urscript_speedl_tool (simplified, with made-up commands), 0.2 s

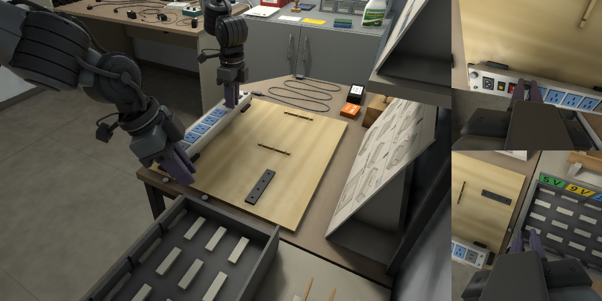R -83 375 399, 42 91 0, -1 0 -100, 16. L 6 457 800, -1 100 0, -46 -1 -89, 14. Base. Camera 531, -2 63 78, 100 3 0

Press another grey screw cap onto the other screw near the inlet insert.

right: speedl(in_tool([0.000, 0.000, 0.000, 0.00, 0.00, 0.00]), a=5)
right: rq_move(211)
left: speedl(in_tool([-0.035, -0.103, -0.001, 0.03, 0.00, -1.40]), a=5)
left: rq_move(255)
set_base([0.000, 0.000, 0.00])
